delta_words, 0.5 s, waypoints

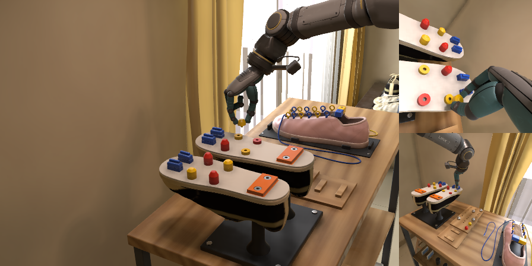R 69 410 952, 1 100 0, -97 1 -23, 6, tips 17 26 104, 13 52 105, 6 38 53. Base. Camera 612, -2 42 91, 100 6 0

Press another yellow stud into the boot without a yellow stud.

R left 7 down 11 near 6 tipaway 0 close 6t498511497i502488496m500500500 B500500500
